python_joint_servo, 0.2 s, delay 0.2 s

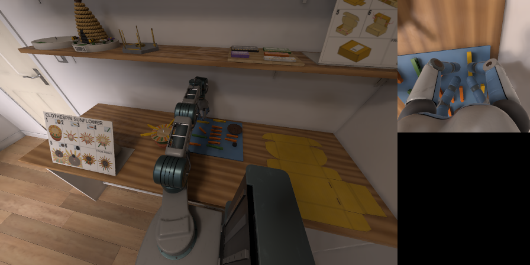R joints 71 17 61 32 14 87 39, 104 -692 73, -1 -1 -100, -78 -62 2, 28, tips 0 -24 157, 23 0 157, 0 23 157, -23 0 157. Torso joints 500. Base. Head -78 44. Camera -44 82 676, 15 -70 -69, -98 -21 0
arm.servo_j([1.243, 0.303, 1.057, 0.551, 0.247, 1.522, 0.675])
arm.gripper.move(0.028)
arm.move_thumb(0.000, -0.024, 0.157)
arm.move_index(0.023, 0.000, 0.157)
arm.move_middle(0.000, 0.023, 0.157)
arm.move_ring(-0.023, 0.000, 0.157)
torso.move(0.500)
base.move(0.000, 0.000, 0.000)
head.move(-1.362, 0.767)

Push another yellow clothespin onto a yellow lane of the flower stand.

arm.servo_j([1.380, 0.188, 1.182, 0.382, 0.138, 1.560, 0.675])
arm.move_thumb(0.000, -0.023, 0.157)
head.move(-1.360, 0.767)
